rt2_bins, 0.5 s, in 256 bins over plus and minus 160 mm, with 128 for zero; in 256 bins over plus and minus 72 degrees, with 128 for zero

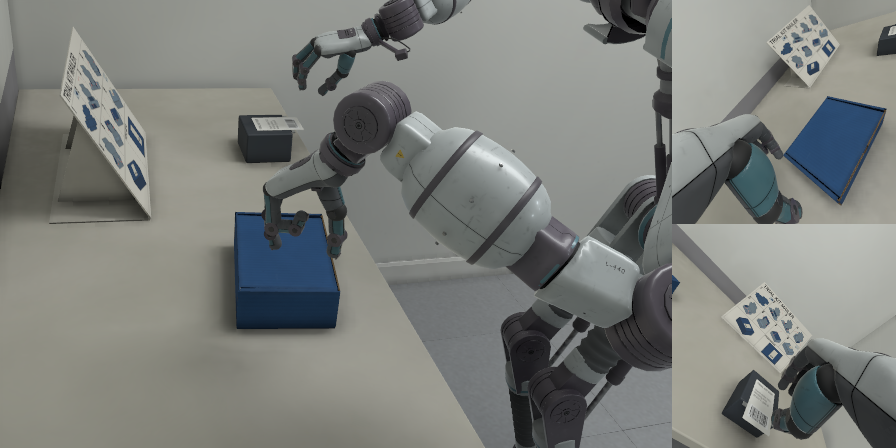R 598 -423 186, 34 -20 -92, 94 13 32, 32, tips 21 32 153, 30 84 155, 6 84 154. L 685 272 186, -13 2 -99, -90 42 13, 48, tips 21 -11 153, 21 -105 155, 9 -54 93. Base. Camera 819 1204 772, -16 -85 -50, -99 13 10

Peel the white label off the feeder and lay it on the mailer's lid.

0 126 116 128 127 127 129 185 128 128 128 128 128 128 128 128 128 128 128 128 128 128 128 153 128 128 128 128 128 128 128 128 128 128 128 128
